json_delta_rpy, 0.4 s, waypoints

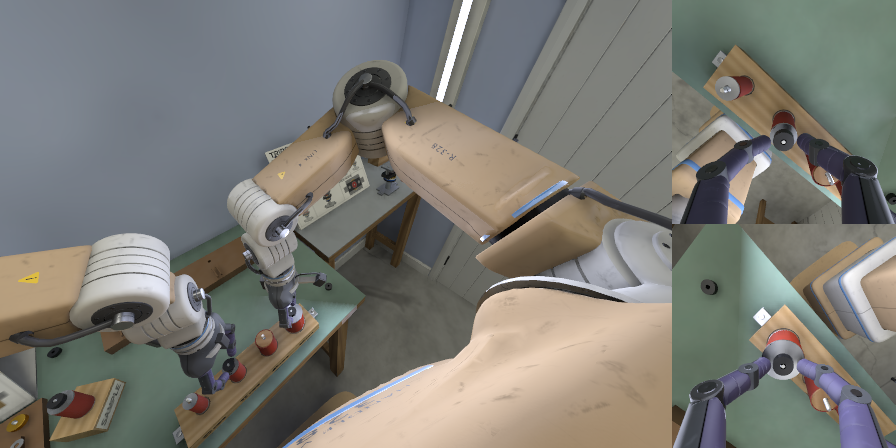R 340 -111 104, 0 -1 -100, -80 60 0, 26, tips 0 -22 146, 0 21 146. L 318 42 104, 0 0 -100, 81 -59 0, 27, tips 0 22 146, 0 -21 146. Base. Camera 84 -50 609, 58 -44 -69, -60 -80 0

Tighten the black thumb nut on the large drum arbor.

{"right": {"position": {"x": 0.3, "y": 0.1, "z": 0.6}, "rotation": {"roll": 0.1, "pitch": 0.0, "yaw": 50.7}, "thumb": {"thumb_x": 0.0, "thumb_y": 0.3, "thumb_z": 0.0}, "index": {"index_x": 0.0, "index_y": -0.1, "index_z": -0.1}}, "left": {"position": {"x": -0.2, "y": 0.4, "z": -0.5}, "rotation": {"roll": 0.0, "pitch": 0.0, "yaw": 50.7}, "thumb": {"thumb_x": 0.0, "thumb_y": -0.5, "thumb_z": 0.0}, "index": {"index_x": 0.0, "index_y": 0.1, "index_z": -0.1}}, "base": {"forward": -0.2, "left": -0.2, "turn_left": 0.0}}
